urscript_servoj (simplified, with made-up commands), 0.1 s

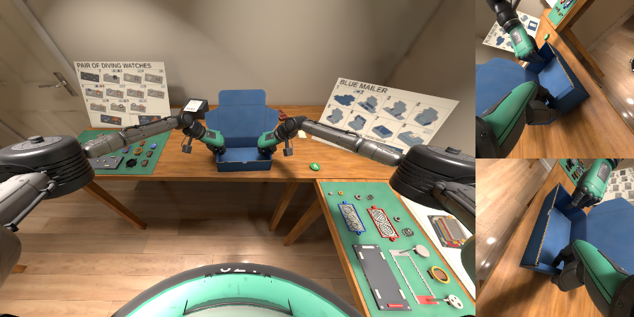R joints 66 33 -83 67 88 -47 -53, 575 -131 918, 18 -18 -97, 25 96 -14, 0, tips 7 34 123, 18 51 121, 7 46 61, -10 43 56, -22 42 51. L joints 70 29 -89 60 110 -47 -73, 574 94 926, 18 3 -98, -8 100 1, 0, tips 14 -43 125, 17 -62 123, 7 -45 62, -10 -43 56, -22 -41 51. Torso joints 393. Base. Head 0 48. Camera 84 0 1449, 66 0 -75, 0 -100 0
right: servoj([1.1497, 0.5765, -1.4453, 1.1690, 1.5316, -0.8217, -0.9194])
right: rq_move(255)
right: set_thumb([0.007, 0.034, 0.123])
right: set_index([0.018, 0.051, 0.121])
right: set_middle([0.007, 0.046, 0.061])
right: set_ring([-0.010, 0.043, 0.056])
right: set_little([-0.022, 0.042, 0.051])
left: servoj([1.2201, 0.5103, -1.5541, 1.0522, 1.9228, -0.8127, -1.2727])
left: rq_move(255)
left: set_thumb([0.014, -0.043, 0.125])
left: set_index([0.017, -0.062, 0.123])
left: set_middle([0.007, -0.045, 0.062])
left: set_ring([-0.010, -0.043, 0.056])
left: set_little([-0.022, -0.041, 0.051])
set_torso([0.393])
set_base([0.000, 0.000, 0.0000])
set_head([0.0013, 0.8377])

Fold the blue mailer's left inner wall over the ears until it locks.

right: servoj([1.1445, 0.5685, -1.4457, 1.1600, 1.5321, -0.8178, -0.9231])
right: rq_move(252)
right: set_thumb([0.007, 0.033, 0.123])
right: set_middle([0.007, 0.047, 0.061])
right: set_ring([-0.010, 0.042, 0.056])
left: servoj([1.2127, 0.5017, -1.5499, 1.0367, 1.9272, -0.8133, -1.2852])
left: set_index([0.017, -0.063, 0.124])
left: set_ring([-0.010, -0.043, 0.057])
set_base([0.000, 0.000, -0.0003])
